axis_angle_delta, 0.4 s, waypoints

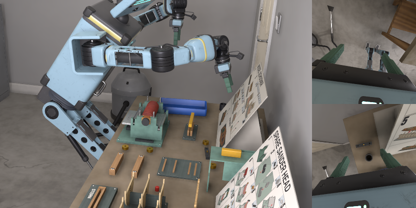R 690 -129 117, 35 -2 -94, -4 -100 0, 90. L 386 281 211, 0 0 -100, 0 -100 0, 110. Base. Camera 631 -1960 752, -14 91 -38, 98 17 4

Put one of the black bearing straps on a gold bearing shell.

right position: 3.6 -0.1 -9.9; rotation: 0.00 0.17 -0.99 0.6
left position: 0.0 0.0 0.0
base: 0.0 0.0 0.0
